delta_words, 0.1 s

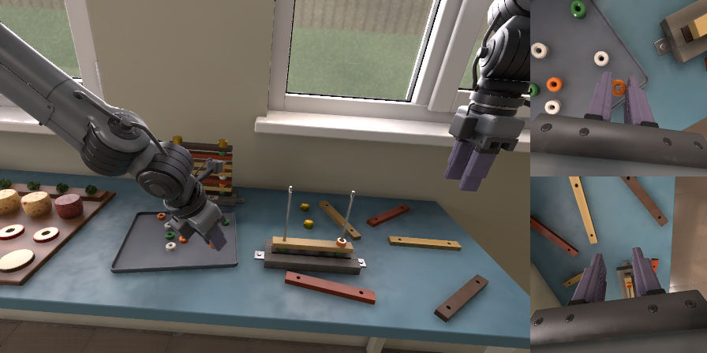R 375 206 450, 0 100 0, -4 0 -100, 36. L -80 376 448, 28 90 34, 78 0 -63, 20. Base. Camera 429, 3 45 89, 100 -6 0

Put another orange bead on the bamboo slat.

R right 0 tipaway 0 L right 31 up 44 away 3 cw 7 tipright 1 close 20 B500500500
